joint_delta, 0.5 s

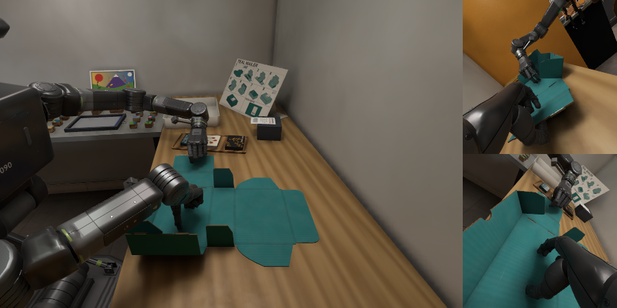R joints 85 27 -81 82 98 -59 -35, 538 -14 17, 0 1 -100, 11 99 1, 70, tips 16 2 124, 24 86 125, 6 89 125, -10 40 65, -22 40 59. L joints 73 56 -70 74 138 -71 -86, 522 244 26, 2 -40 -92, -3 91 -40, 16, tips 16 -21 106, 18 -60 108, 6 -44 74, -10 -40 67, -21 -39 60. Torso joints 188. Base. Camera 695 -546 539, -3 86 -51, 100 3 -1

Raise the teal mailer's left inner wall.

R490501497498497507494498t499503500i500502500m500500500l500500500 L495500514491521488490496t500500500i501505500m500501500r500501500l500500500 B500500500
